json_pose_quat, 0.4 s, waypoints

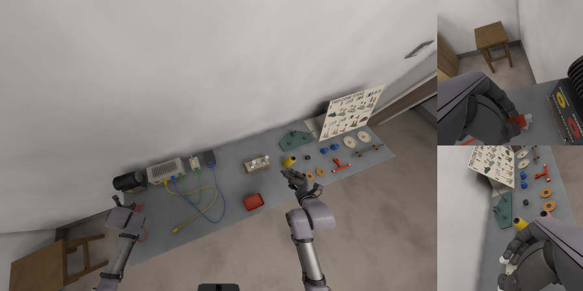R 392 -307 286, 73 54 -43, 28 -80 -53, 22, tips 15 28 124, 22 66 125, 5 65 125, -11 40 66, -27 38 59. L 251 463 90, 44 -12 -89, 49 -79 36, 6, tips 15 -36 124, 21 -56 126, 5 -57 125, -12 -43 56, -28 -40 50. Base. Head 0 65. Camera 221 0 938, 42 0 -91, 0 -100 0
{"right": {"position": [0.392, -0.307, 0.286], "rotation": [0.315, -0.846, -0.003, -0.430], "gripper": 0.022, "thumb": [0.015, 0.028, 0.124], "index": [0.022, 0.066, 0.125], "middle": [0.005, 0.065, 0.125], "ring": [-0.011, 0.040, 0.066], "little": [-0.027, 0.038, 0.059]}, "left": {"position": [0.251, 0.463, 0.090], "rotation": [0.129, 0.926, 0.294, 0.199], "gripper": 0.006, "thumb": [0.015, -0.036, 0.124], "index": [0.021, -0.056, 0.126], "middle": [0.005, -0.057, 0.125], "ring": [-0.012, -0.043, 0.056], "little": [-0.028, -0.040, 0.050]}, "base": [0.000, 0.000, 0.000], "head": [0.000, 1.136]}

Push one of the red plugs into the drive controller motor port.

{"right": {"rotation": [0.315, -0.846, -0.003, -0.431], "ring": [-0.012, 0.040, 0.065]}, "left": {"position": [0.280, 0.401, 0.086], "rotation": [0.381, 0.849, 0.295, 0.218], "gripper": 0.000, "thumb": [0.021, -0.072, 0.105], "index": [0.019, -0.035, 0.116], "middle": [0.005, -0.040, 0.116]}, "head": [-0.001, 1.135]}
